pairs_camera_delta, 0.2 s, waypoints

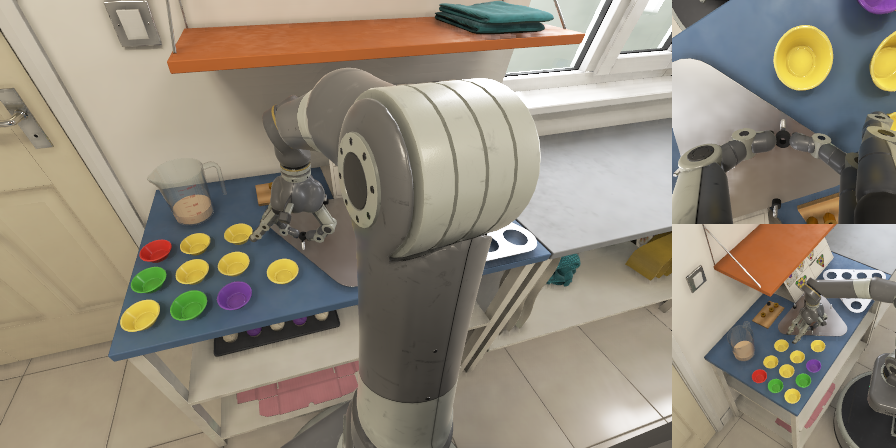R -80 30 731, 0 74 67, -97 -16 17, 16, tips 0 -22 158, 30 112 168, 0 17 160, -30 111 168. Base. Head -31 42. Camera 1319, 0 -74 -67

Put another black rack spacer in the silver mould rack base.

position x=-1 y=+10 z=+2 rotation rx=-0.1 ry=+0.0 rz=+0.0 grip=-15 thumb thumb_x=+0 thumb_y=+2 thumb_z=-1 index index_x=+0 index_y=+5 index_z=-4 middle middle_x=+0 middle_y=-3 middle_z=-1 ring ring_x=+0 ring_y=+0 ring_z=+0 | base forward=+1 left=+0 turn_left=+0.0 | head pan=+1.0 tilt=-0.1
